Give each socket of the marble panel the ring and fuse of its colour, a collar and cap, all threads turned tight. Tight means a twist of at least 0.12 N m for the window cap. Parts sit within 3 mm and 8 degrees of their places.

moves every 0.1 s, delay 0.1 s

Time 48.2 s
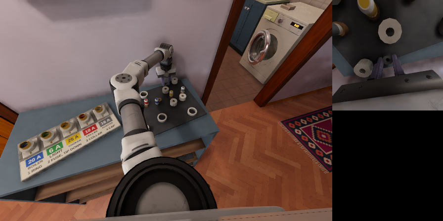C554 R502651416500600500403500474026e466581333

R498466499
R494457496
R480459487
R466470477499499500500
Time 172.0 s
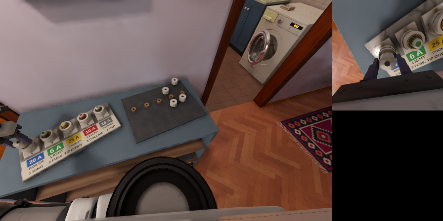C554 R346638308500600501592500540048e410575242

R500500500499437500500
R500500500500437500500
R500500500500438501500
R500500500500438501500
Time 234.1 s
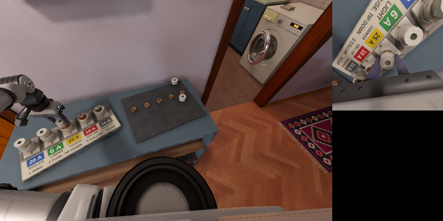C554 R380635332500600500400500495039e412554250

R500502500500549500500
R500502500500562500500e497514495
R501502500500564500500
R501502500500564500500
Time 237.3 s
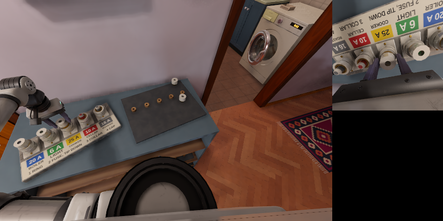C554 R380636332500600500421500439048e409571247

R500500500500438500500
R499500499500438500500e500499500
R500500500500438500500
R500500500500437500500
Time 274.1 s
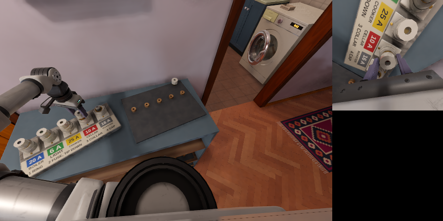C554 R396636345500600501402499518048e412556257

hold
hold
R500500500500500500491
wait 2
R500500500500525500500
R500500500500550500500
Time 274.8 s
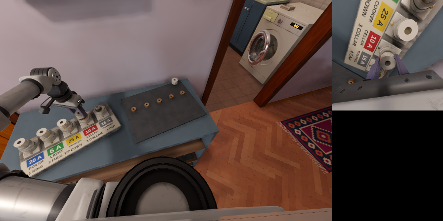C554 R396636345500600501402500518039e412556257

R500500500500562500500
R500500500500562500500
R500500500500562500500
R500500500500563500500
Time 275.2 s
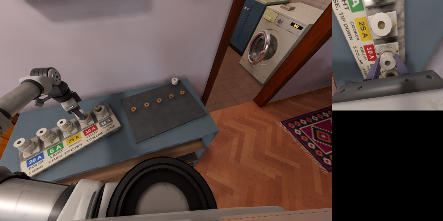C554 R396636345500600501434499575039e411559257

R500500500500563500500
R500500500500563500500
R500500500500562500500
R500500500500562500500
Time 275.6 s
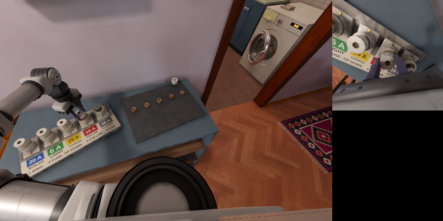C554 R396636345500600501517499599039e411562256

R500500500500563500500
R500501500500563500500
R500501500500563500500
R500501499500563500500
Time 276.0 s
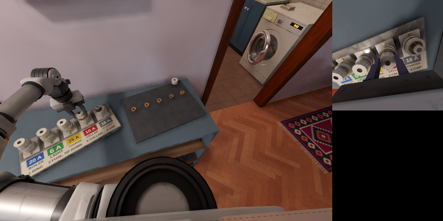C554 R396636345500600501587500549039e410565256

R500501499500563500500
R500501500499562500500
R500501500499562500500
R500501500500563500500
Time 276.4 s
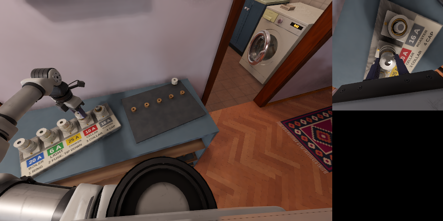C554 R396636345500600501589501453039e410567255

R500501500500563500500
R500501500499563500500
R500501500499563500500
R500501500500563500500
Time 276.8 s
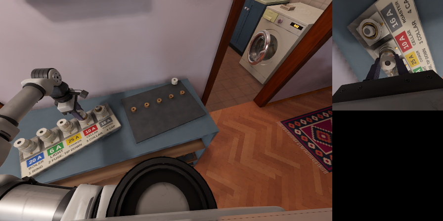C554 R396636345500600501520501402039e410569255

R500501500500562500500
R500501500500562500500
R500501500500563500500
R500501500500559500510
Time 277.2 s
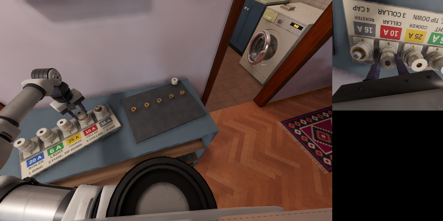C554 R396636345500600501436501423039e410570255

R500501500500538500509
R500501500500515500500
hold
hold
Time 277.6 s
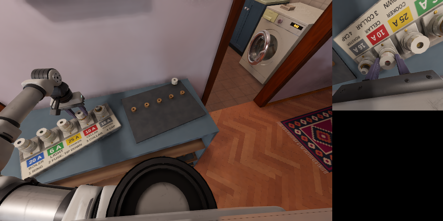C554 R396637345500600501405500469048e410571255

hold
R500499500500496500500
R500500500500476500500e500501500
R500500500500453500500
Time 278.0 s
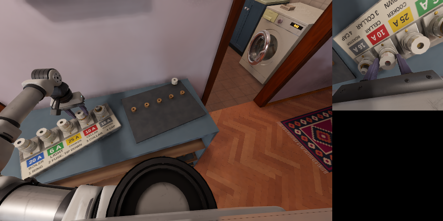C554 R396637345500600501407500464048e410571255

R500500500500440500500
R500499500500438500500
R500500500500438500500
R500500500500437500500e500500500
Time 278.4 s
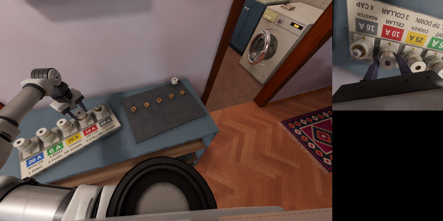C554 R396636345500600501463501407048e410570255

R500500500500437500500
R500500500500438500500
R500500500500438500500
R500500500500437500500
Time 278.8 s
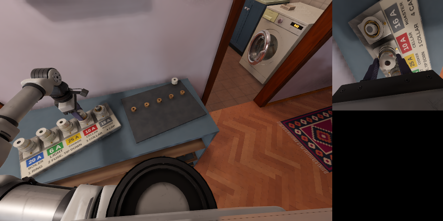C554 R396636345500600501539501408048e410569255

R500500500500437500500
R500500500500438500500
R500500500500438500500
R500500500500438500500
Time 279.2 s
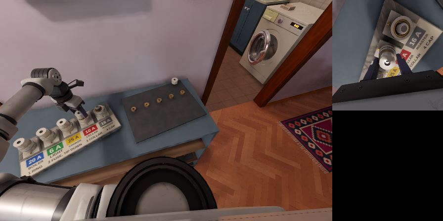C554 R396636345500600501598500483048e410567255

R500500500500437500500e500497501
R500500500500437500500
R500500500500438500500
R500500500500438500500
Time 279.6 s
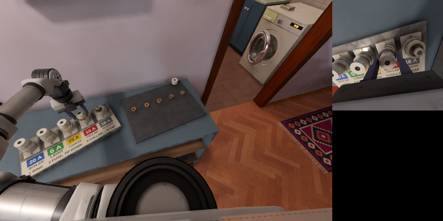C554 R396637345500600501575499566048e410566255

R499500500500437501500
R500500500500437501500
R500500500500438500500
R500500500500438500500
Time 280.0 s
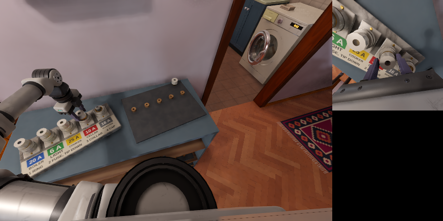C554 R396637345499600501497499600048e411562256

R500500500500438500500e501495502
R500500500500438500500
R500500500500437500500
R500499500500441500483
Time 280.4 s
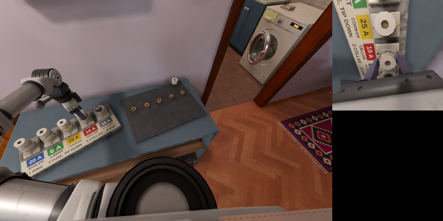C554 R396637345500600501421499561048e411560257

R501500500500462500500
R500500500500485500500
hold
hold
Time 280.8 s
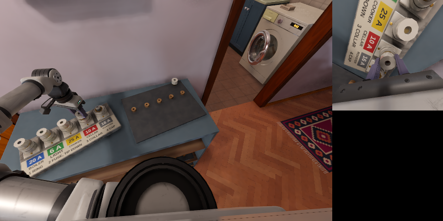C554 R396637345500600500402500520039e412557257

hold
R500500500500500500491
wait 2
R500500500500525500500
R500500500500549500500
R500500500500561500500
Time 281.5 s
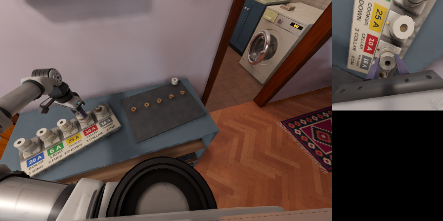C554 R396637345500600500409500542039e412558257

R500500500500562500500
R500500500500563500500
R500500500500563500500e498511497
R500500500500562500500
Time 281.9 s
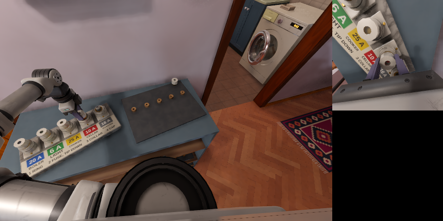C554 R396637345500600501474499597039e411561256

R500500500500562500500
R500500500500562500500
R500500500499563500500
R500500500499563500500
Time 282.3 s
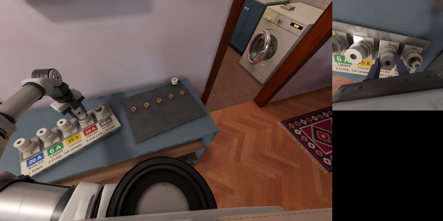C554 R396637345500600501549499587039e410564256

R500500500499562500500
R500501500499562500500
R500501499499563500500
R500501499499563500500
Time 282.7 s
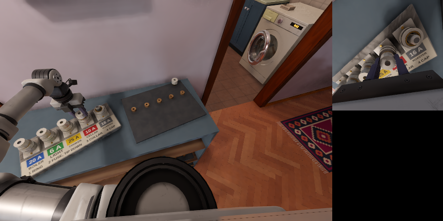C554 R396637345500600501600500506039e410567255

R500501500499562500500
R500501500499562500500
R500501500500562500500
R500501500500563500500
